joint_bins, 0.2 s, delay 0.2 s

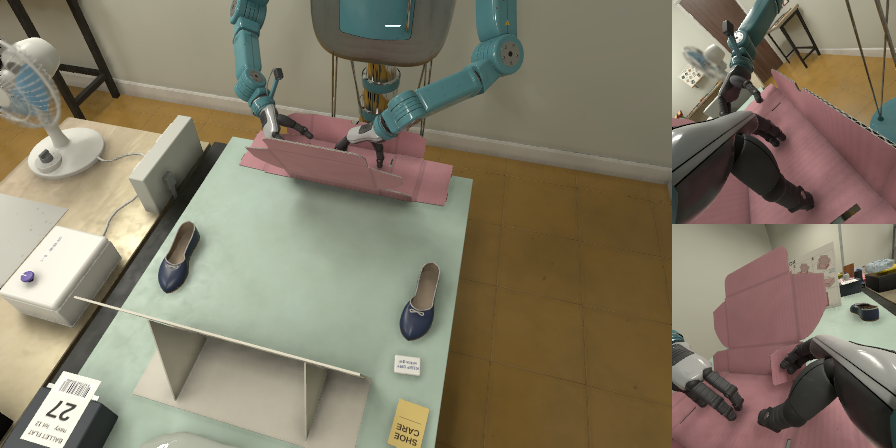R joints 10 32 -28 92 84 -28 10, 452 -108 57, -1 86 -50, 100 1 0, 67, tips 15 5 124, 21 87 126, 4 88 125. L joints 39 20 -53 80 69 -66 -56, 424 40 17, -1 -1 -100, 3 100 -1, 83, tips 15 2 124, 21 -96 125, 4 -96 125. Torso joints 369. Base. Camera 1296 244 850, -60 -19 -78, -28 96 -3

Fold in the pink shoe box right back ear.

131 124 126 122 128 128 126 180 128 128 128 128 128 128 128 128 128 128 128 128 128 128 128 128 229 128 129 128 128 128 128 128 128 128 128 128 128 128
